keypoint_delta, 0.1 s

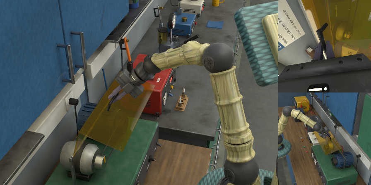R -118 851 1208, -73 69 -3, 68 71 -21, 12. Camera 2256, -1 56 83, 100 2 0

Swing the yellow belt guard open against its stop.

R463483513508509496492492502
